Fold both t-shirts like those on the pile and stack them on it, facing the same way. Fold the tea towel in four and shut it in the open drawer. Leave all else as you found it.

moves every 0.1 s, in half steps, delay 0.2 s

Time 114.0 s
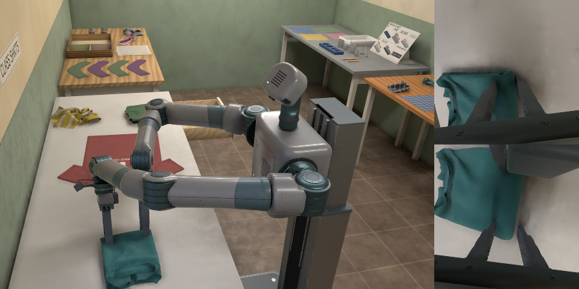C529 R445753536505593463467536587046e447682645 L415754524509593464467537587043e469672491

hold
R502500498 L504502496
R502502498500500500494 L504502496498500500495
R502502496 L504502494
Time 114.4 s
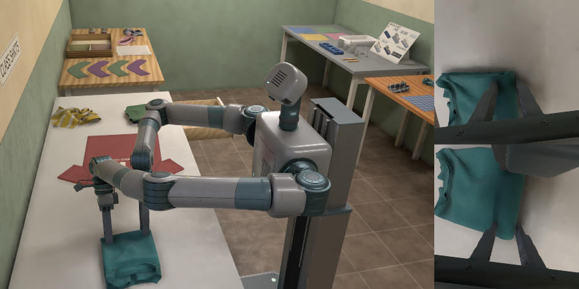C529 R446753536506593463467537587040e447682644 L415754524509593464467537587039e469673491

R502500496500500500495 L504500494500500500495
R502500496 L504502494
R502500496
hold
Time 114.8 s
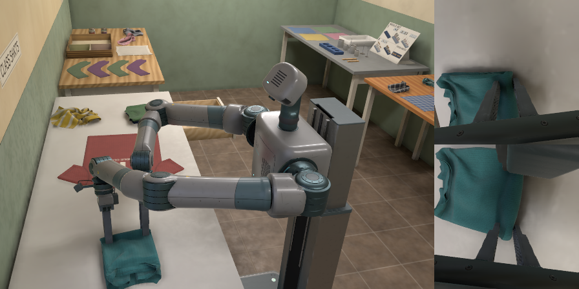C529 R446754535506593463467537587029e447682644 L416754524510593463467538586029e469673490

R502500498500500500495 L502500496498500500494
R502500496
R502500496500500500495 L504500496500502500496
R504500496 L504502496
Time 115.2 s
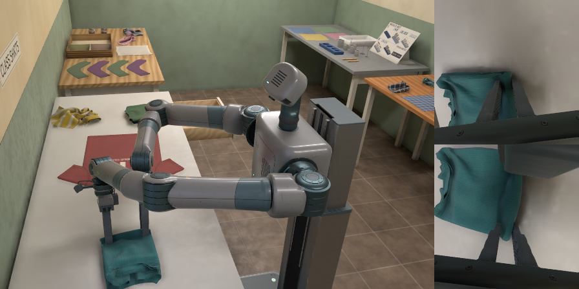C529 R446754535506593463467537587024e447682644 L416755523510593464467537587024e469673490

R504500496
hold
R502502498500500500495 L502500498500500500494
R502502496 L502502496
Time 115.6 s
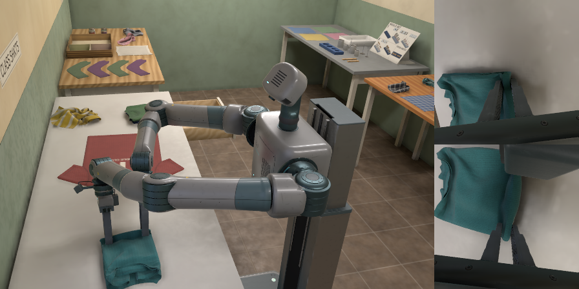C529 R446754535506593463467537587020e447683644 L416755523509593464467537587020e469673489

R502502496502500500495 L502502496500500500495
hold
L504502496
hold
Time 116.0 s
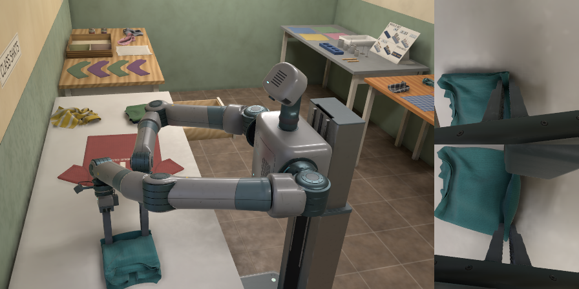C529 R446755534506593463467537587012e447683643 L416755523510593463467538587011e469673490

R502502496500500500495 L502502496500500502496
L502502496
hold
R502502498
